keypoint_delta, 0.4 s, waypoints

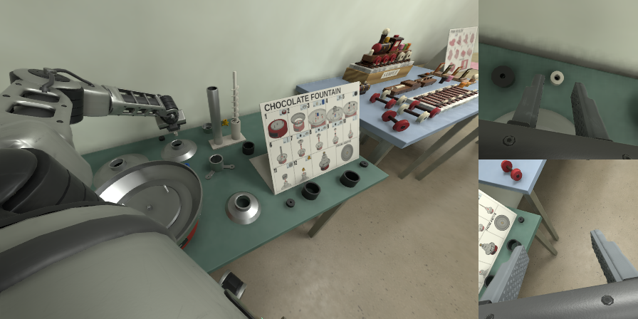R 516 52 86, 40 70 59, 82 1 -57, 70. L -312 430 644, -27 79 55, 90 1 43, 31. Base. Head 35 45. Camera 490, 0 71 71, 100 0 0

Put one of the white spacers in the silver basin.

R500500500500500500500500500 L490543521501498502501499502 B500500500
